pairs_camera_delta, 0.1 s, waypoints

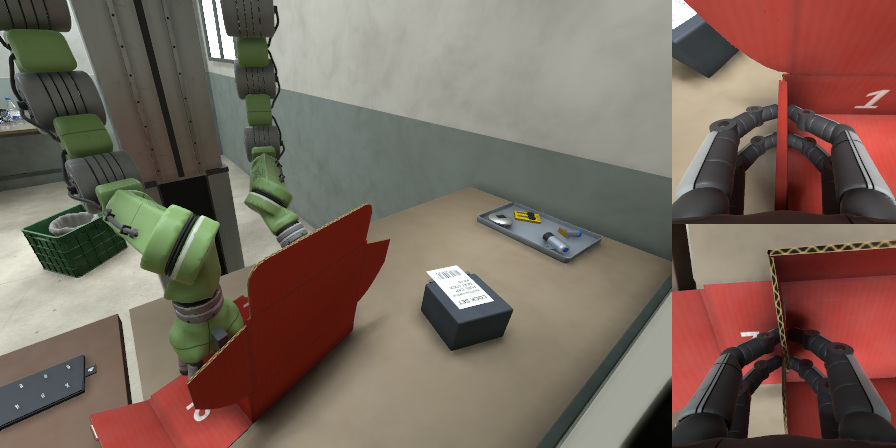R -182 241 490, 0 86 50, 69 -36 63, 1, tips 18 -6 147, 18 11 147, -18 8 147, -18 -9 147. L 4 161 604, 55 83 -7, -67 40 -63, 3, tips 18 8 144, 18 -11 144, -18 -10 143, -18 9 143. Base. Camera 488, 1 -87 -50

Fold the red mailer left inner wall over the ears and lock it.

R: position x=+0 y=+0 z=+0 grip=-1 thumb thumb_x=+0 thumb_y=+26 thumb_z=-17 index index_x=+0 index_y=-37 index_z=-24 middle middle_x=+0 middle_y=-37 middle_z=-26 ring ring_x=+0 ring_y=+36 ring_z=-25 | L: position x=+0 y=+0 z=-1 rotation rx=-0.1 ry=-0.1 rz=+0.0 grip=-3 thumb thumb_x=+1 thumb_y=-21 thumb_z=-13 index index_x=+0 index_y=+29 index_z=-18 middle middle_x=+0 middle_y=+28 middle_z=-17 ring ring_x=+0 ring_y=-23 ring_z=-13 | base forward=+0 left=+0 turn_left=+0.0
